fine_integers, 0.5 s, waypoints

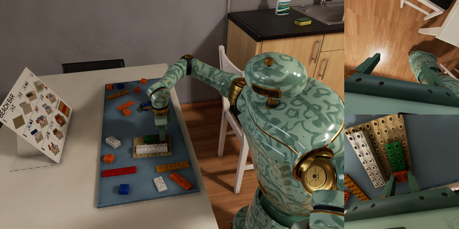R 488 -299 41, -1 0 -100, -20 -98 0, 30. L 352 432 194, 0 0 -100, 0 -100 0, 110. Base. Camera 657 638 792, -19 -81 -56, -97 26 -5
48788,-29886,4051,-31248,3135,142,3044,35163,43250,19419,31411,-7,-22,11000,0,0,0

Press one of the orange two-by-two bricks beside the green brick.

48727,-29668,3883,-31245,3135,138,45,35159,43245,19450,31409,-3,-8,11000,-2,5,3
